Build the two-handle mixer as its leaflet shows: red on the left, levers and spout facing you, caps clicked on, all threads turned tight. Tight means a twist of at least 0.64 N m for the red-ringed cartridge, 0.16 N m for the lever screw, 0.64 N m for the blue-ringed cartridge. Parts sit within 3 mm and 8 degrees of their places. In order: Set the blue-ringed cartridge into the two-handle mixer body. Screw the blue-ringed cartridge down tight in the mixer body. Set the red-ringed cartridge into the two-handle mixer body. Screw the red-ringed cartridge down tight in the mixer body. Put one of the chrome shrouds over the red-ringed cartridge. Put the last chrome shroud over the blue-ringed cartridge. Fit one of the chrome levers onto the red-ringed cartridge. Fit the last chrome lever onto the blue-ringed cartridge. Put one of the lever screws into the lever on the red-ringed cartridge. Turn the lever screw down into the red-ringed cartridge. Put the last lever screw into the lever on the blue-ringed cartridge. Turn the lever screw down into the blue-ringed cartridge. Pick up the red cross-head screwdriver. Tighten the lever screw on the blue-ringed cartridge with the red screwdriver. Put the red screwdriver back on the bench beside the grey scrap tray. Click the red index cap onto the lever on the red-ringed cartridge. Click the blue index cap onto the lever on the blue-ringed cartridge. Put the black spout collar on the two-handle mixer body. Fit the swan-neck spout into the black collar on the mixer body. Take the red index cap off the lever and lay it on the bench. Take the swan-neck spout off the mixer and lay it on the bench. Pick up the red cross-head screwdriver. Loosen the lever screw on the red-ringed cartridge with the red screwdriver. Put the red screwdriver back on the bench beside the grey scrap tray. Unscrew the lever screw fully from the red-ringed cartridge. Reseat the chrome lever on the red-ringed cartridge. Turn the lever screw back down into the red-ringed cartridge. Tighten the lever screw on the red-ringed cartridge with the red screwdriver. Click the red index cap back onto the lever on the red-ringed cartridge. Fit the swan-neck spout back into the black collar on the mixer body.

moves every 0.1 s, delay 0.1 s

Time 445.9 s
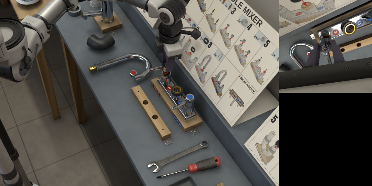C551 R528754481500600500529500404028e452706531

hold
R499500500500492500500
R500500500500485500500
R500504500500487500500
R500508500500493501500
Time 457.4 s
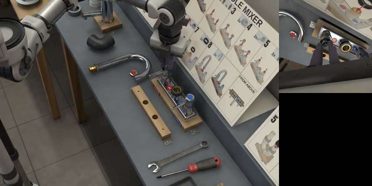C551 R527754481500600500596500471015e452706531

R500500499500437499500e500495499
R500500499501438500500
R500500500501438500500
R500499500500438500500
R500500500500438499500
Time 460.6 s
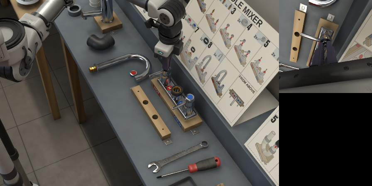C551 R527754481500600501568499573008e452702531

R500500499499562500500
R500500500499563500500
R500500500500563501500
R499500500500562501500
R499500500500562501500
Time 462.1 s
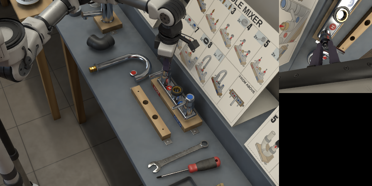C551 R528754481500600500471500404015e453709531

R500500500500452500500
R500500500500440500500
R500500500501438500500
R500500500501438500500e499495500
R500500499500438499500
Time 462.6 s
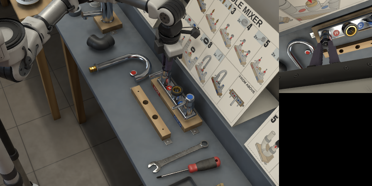C551 R527754481500600500548500412015e453708531

R500500500500437499500
R500500500500437500500
R500500500500438500500e499495500
R500500499501438500500
R500500500501438500500
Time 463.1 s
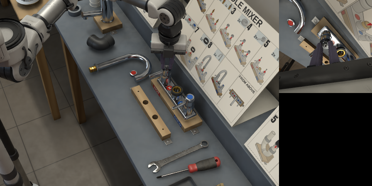C551 R527754481500600500599500515015e452704531

R500500500500438499500
R500500500500437499500e498494500
R500500499500437500500
R500500500500438500500
R500500500501438500500
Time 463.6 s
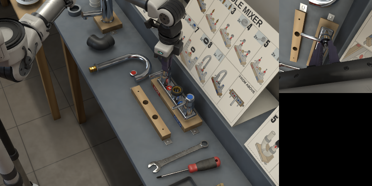C551 R527755480500600500529500596015e451700530

R500500500501438500500
R501500500500438500500e498491499
R501499500500437499500
R500500500501437500500
R500500500501438500500e499488497
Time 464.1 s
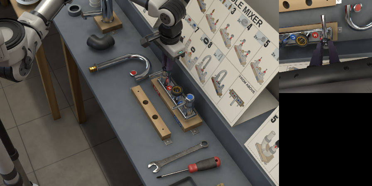C551 R528754481500600500427500568015e451693529

R500500500501442500485
R500500501500462500500
hold
R500500500
hold
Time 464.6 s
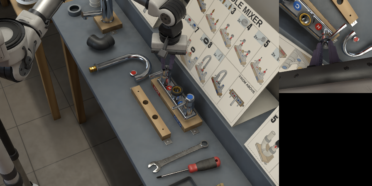C551 R528754481500600500400500508010e450690528

hold
hold
hold
R500500500500525500500
R500500500500549500500
R500500499499561500500
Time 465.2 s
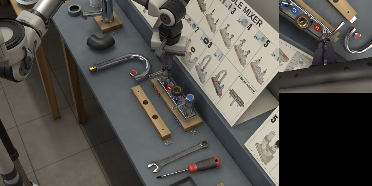C551 R527754481499600500405499531008e450691528

R500500499499562500500
R500500499499563500500
R500500499499562500500
R500500500499562500500
R500500500499562500500
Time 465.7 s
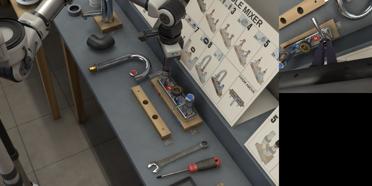C551 R527754481500600500485500599008e451697530

R500500500500563501500
R499500500500563501500
R499500500499562500500
R499500500499562500500
R500500500500562501500
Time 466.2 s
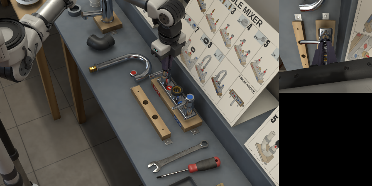C551 R527754481501600500582499557008e451702531

R500500500500562501500
R499500500499562501500
R499500500499563501500
R500500500500563501500
R500500500500562500500
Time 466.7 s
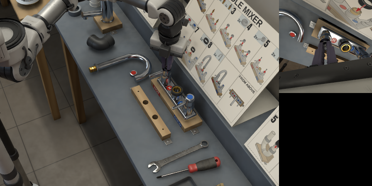C551 R527755481500600500587500450008e452706531

R500500501500562500500
R500500501500562500500
R500500500500563501500
R500500500500559501510
R500500500500538500507
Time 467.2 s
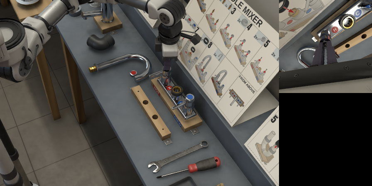C551 R527755481500600500494500400008e453709531

hold
hold
hold
hold
R500500500500496500500
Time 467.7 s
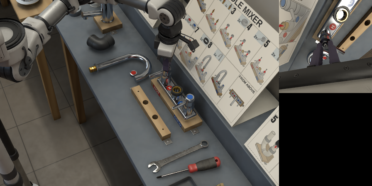C551 R527755481500600500472500404015e453710531

R500500500500475500500e500501500
R500500500500453500500
R500500500500441500500
R500500500501438500500
R499500500501437500500e498496501
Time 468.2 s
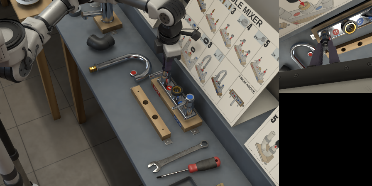C551 R527755481500600500537500407015e453709531

R500500500500437500500
R500500500500438499500
R500500500500438499500
R500500500500438500500
R500500500500437500500e499495500
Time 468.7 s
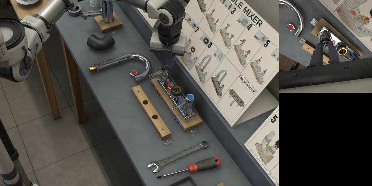C551 R527755481500600500600500493015e452706531

R500500499501437500500
R500500499501438500500
R500500500500438500500
R500500500500438499500
R500499500500438499500e499493499
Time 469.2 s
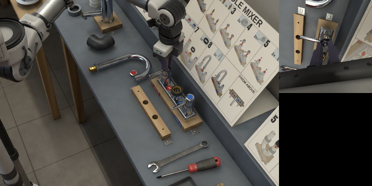C551 R527755481500600500550500587015e452702531

R500499500501438500500
R501500500500437500500
R501500500500437500500
R500500500500438500500
R500500500501438500500e499490498
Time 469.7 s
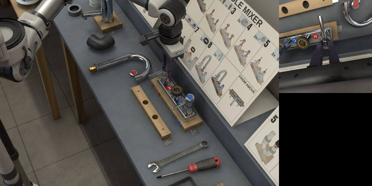C551 R528754481500600500444500583015e451697530

R500500500501438500500
R500500500501442500485
R500500500500462500500
R500500500500485500500
hold
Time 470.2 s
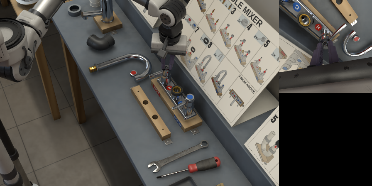C551 R527755480499600500400499508009e451691528

hold
hold
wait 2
R500500500500525499500
R500500500500549500500
R501500500500561500500
